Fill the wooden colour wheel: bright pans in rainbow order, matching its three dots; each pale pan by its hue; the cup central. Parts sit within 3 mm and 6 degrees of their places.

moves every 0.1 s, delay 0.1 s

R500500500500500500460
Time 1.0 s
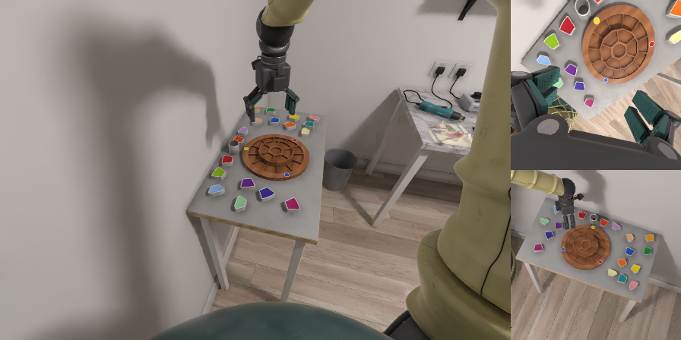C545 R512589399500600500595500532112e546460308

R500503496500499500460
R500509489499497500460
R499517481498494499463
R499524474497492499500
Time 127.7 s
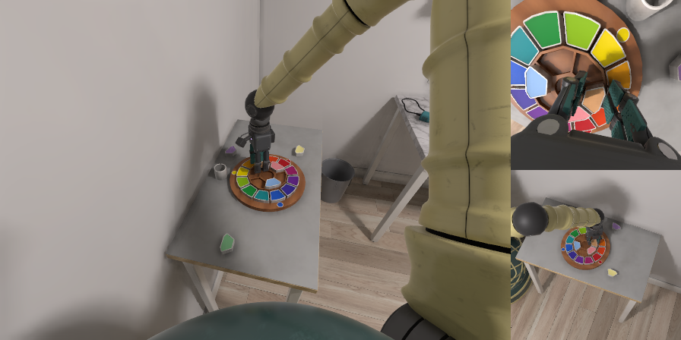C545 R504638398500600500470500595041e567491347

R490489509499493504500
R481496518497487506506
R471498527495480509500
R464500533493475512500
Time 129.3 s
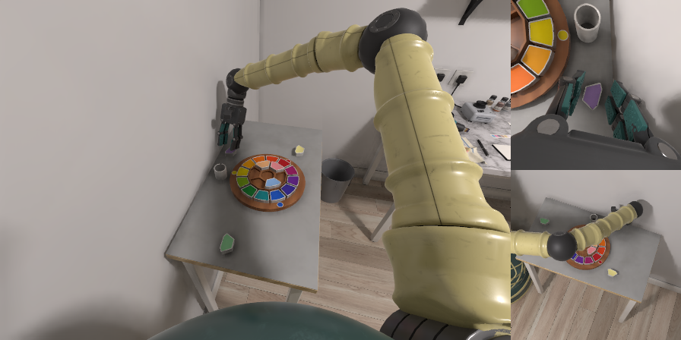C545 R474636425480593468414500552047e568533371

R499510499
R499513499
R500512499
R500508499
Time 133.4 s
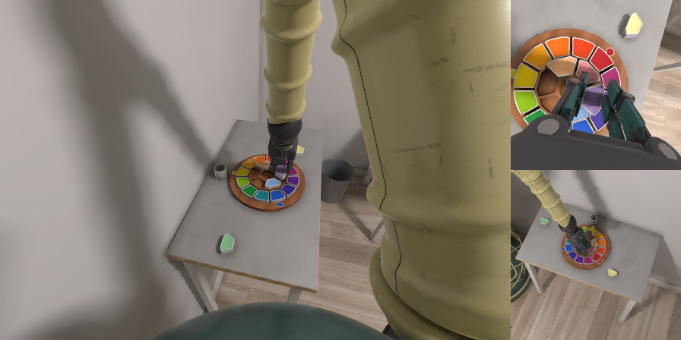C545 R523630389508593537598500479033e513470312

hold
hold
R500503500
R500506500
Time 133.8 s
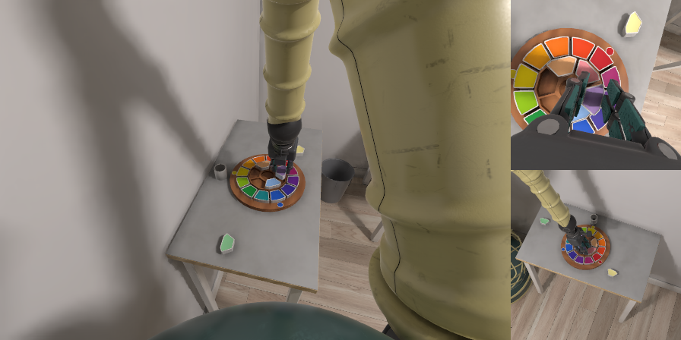C545 R523630388508593537598500478033e512470312

R500509500
R500509500
R500509500
R500509500
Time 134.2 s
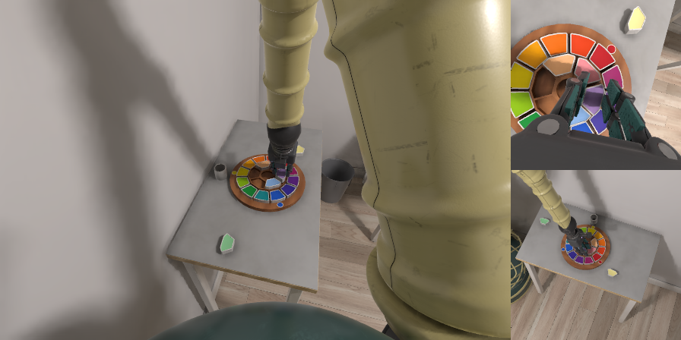C545 R523634389508593537598500478033e512472315

R500506500
R499502500
R499500499
hold
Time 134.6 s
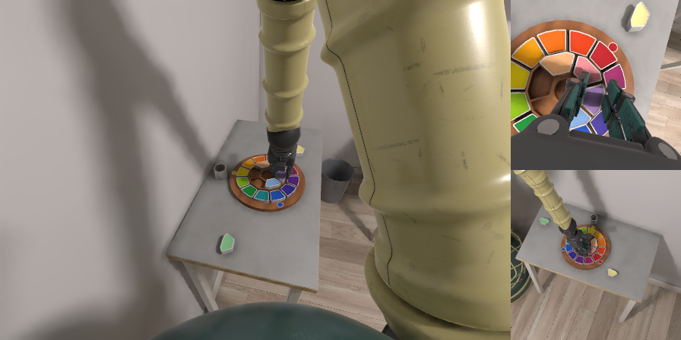C545 R523637389508593537598500478033e511474318

hold
R500501500500500500510
R500501500500500500508
R500500500
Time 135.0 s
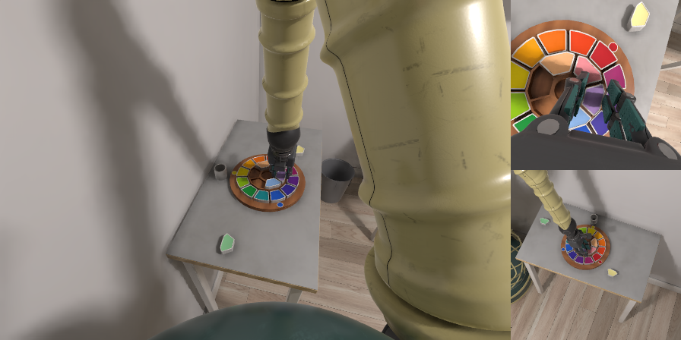C545 R523637389508593537598500478041e511474318

hold
R500495499
R500488500
R502485503499500500500
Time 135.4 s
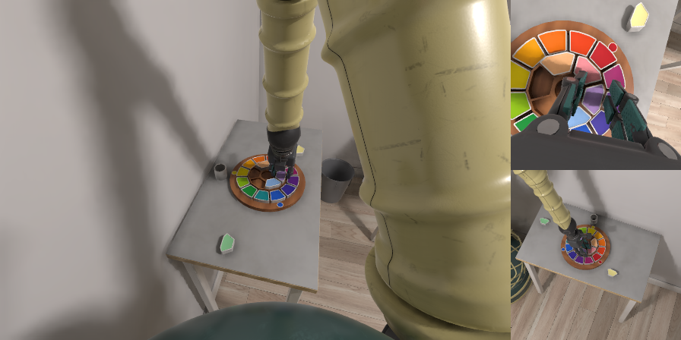C545 R523635388508593537598500478041e512473317

R506489509497500500500
R511495518495501501506
R516497528492503502500
R520498534490504503500
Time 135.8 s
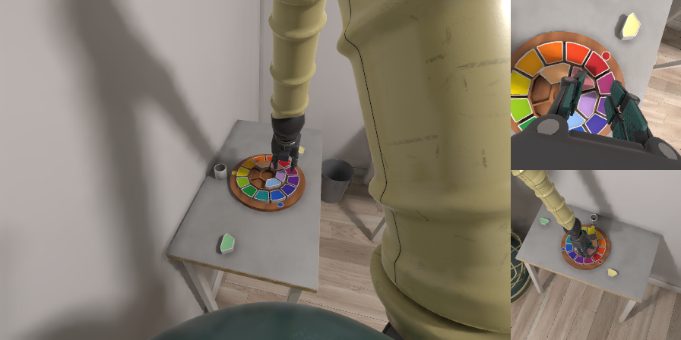C545 R526631394507595532597500477047e516471317

R523500538489504503500
R524504540489503503500
R523508540489503503500
R522510538490504503500
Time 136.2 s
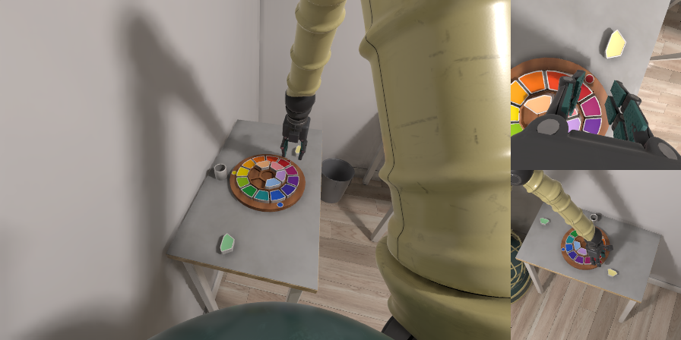C545 R536632411504599515596500472047e528477329

R519513533491503503500
R515512525493502503500
R511509517496502502500
R506504510498501501500
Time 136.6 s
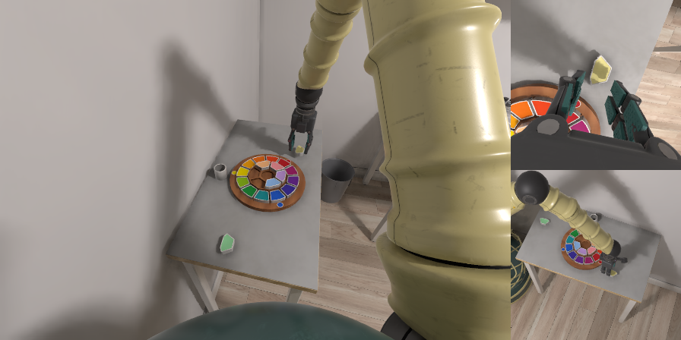C545 R544637424500600502595500468047e538487343

R502501504
hold
hold
hold
hold
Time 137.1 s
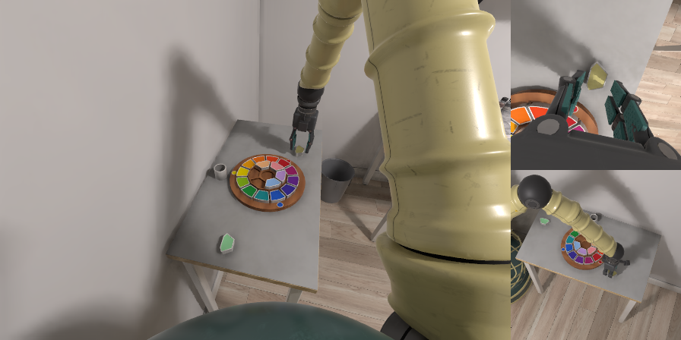C545 R545638426500600500595500468047e540490346

hold
R499505499
R498511499500501500500
R498514499
R499513500
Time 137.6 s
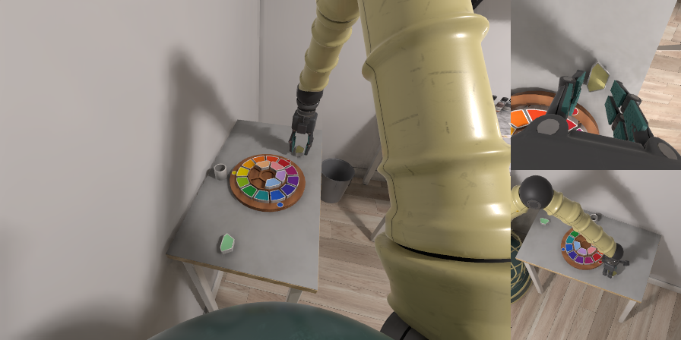C545 R544641426500600500594500467047e540491347

R500508499
R500503499
hold
R500500500500500500478
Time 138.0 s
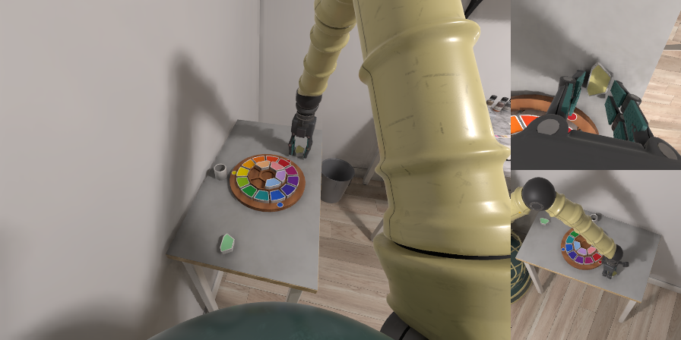C545 R544644425500600500594500467047e540493349

hold
hold
hold
R500498500
R500489500
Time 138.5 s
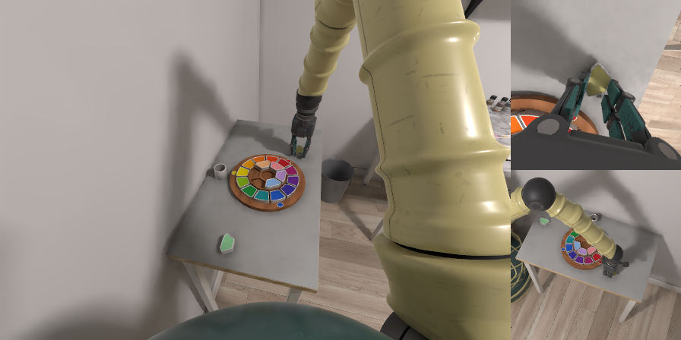C545 R544644426500600500594500467033e540493349

R499479499
R493472494500499500500
R486471488
R476477481500498499500
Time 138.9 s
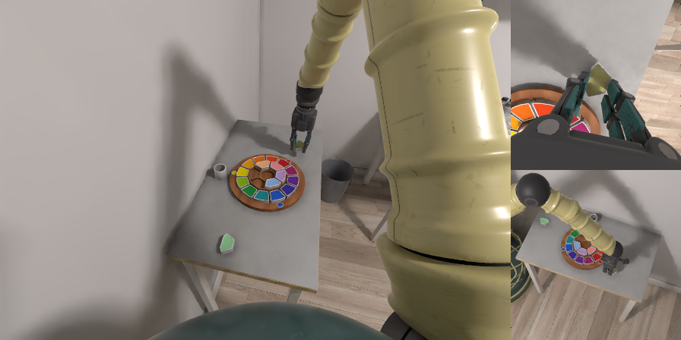C545 R542635424500600501595500468033e539489345

R468486475
R463494471499498500500
R461498469499497500500
R461500468500497500500
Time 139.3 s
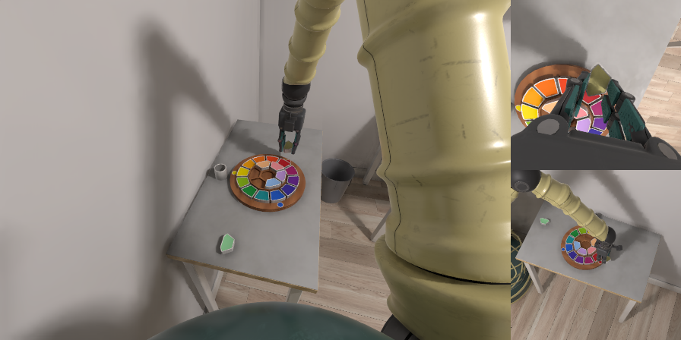C545 R529630413501600500596499471033e531481335

R460500467500497501500
R460499467499497501500
R461500468499497500500
R465501472500497500500
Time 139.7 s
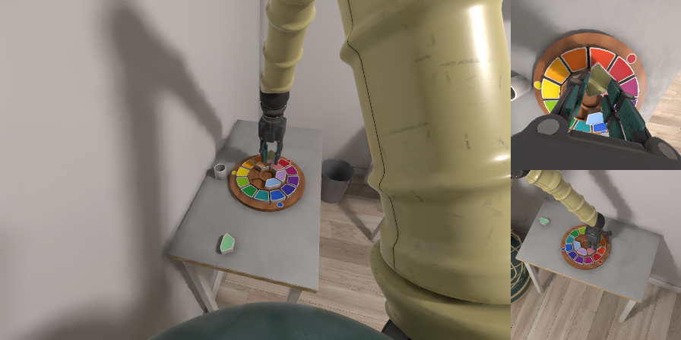C545 R512630398501600500597500475033e520477327

R470502475
R478502482499498501500
R486502489
R492503494
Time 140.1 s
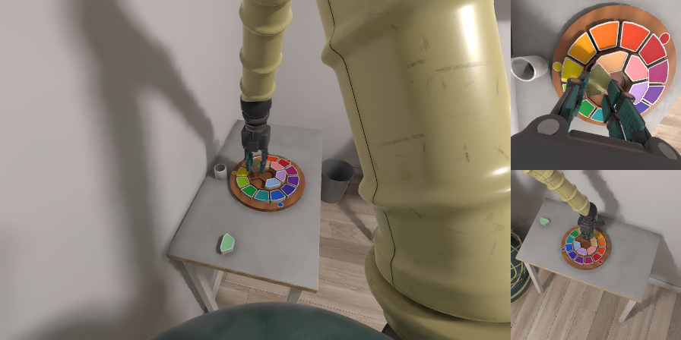C545 R500631389500600500598500478033e512475321

R496502497
R499501499
hold
R500500500
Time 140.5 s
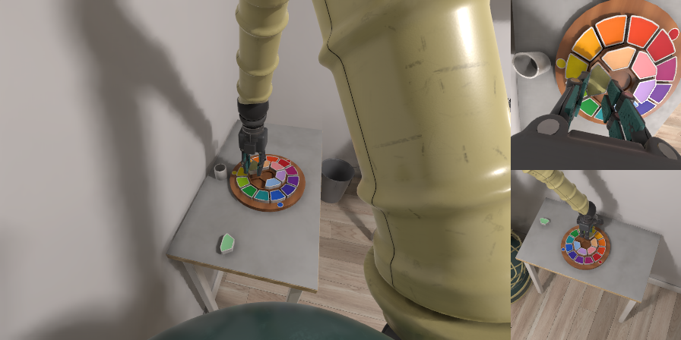C545 R499632388500600500598500478033e512475320

hold
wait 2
R500503500500499500500
R500506500500498500500
R500508500
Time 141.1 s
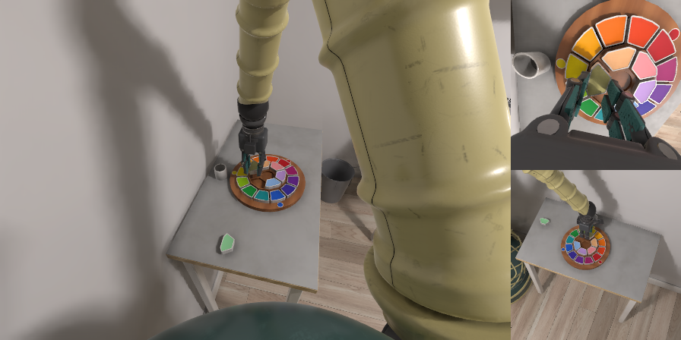C545 R499633388500600500598500479033e512476321

R500509499
R500510499
R500509500
R500506500
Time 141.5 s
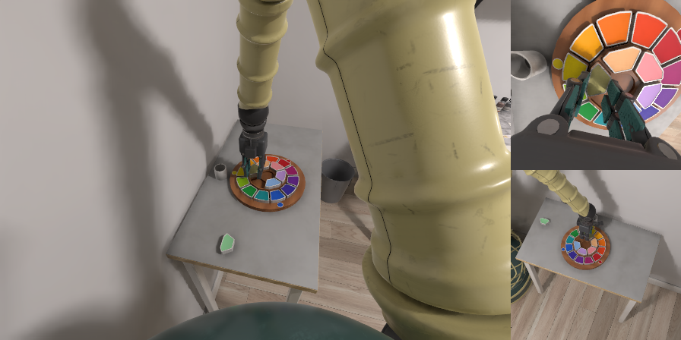C545 R499637387500600500598500480033e511478324

hold
hold
R500501500
hold
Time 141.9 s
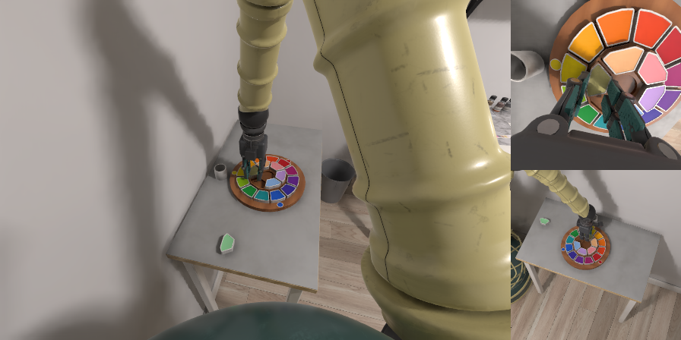C545 R499638387500600500598500480033e511479325

hold
R500501500500500500510
R500501500500500500508
hold
hold
